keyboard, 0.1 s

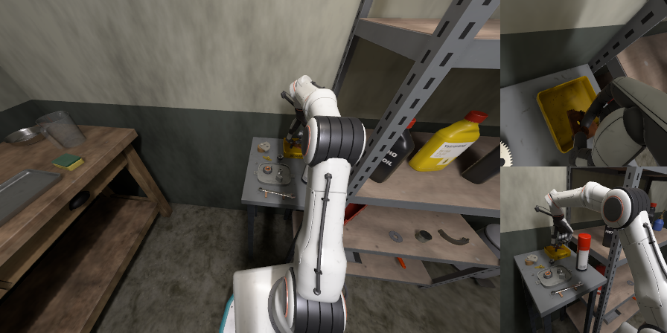R 230 537 708, -32 93 -18, 85 36 39, 3, tips 28 49 155, 26 82 158, 9 64 89, -14 61 79, -31 59 72. Base. Camera 616, 0 70 71, 100 0 0

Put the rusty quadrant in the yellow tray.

> d3 f12 w3 q1 j1 x3
